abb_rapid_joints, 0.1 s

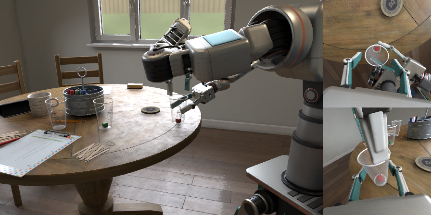R joints 80 -14 -116 65 -140 -9 -132, 460 373 78, 0 94 -34, 100 0 1, 72. L joints 62 63 -50 120 135 -136 -64, 461 375 161, 0 0 -100, 26 -97 0, 105. Torso joints 255. Camera -526 1022 481, 82 -47 -32, -49 -87 -1
T_ROB_R: MoveAbsJ [80.0,-14.5,-115.6,65.4,-139.5,-9.2,-132.2], vmax, fine, tool0;
T_ROB_R: g_MoveTo 72.4;
T_ROB_L: MoveAbsJ [62.4,63.5,-49.6,119.7,134.7,-135.9,-63.7], vmax, fine, tool0;
T_ROB_L: g_MoveTo 104.9;
Set_torso [255.0];

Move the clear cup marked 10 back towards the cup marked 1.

T_ROB_R: g_MoveTo 70.7;
T_ROB_L: MoveAbsJ [60.2,63.3,-48.9,119.7,132.4,-134.7,-64.9], vmax, fine, tool0;
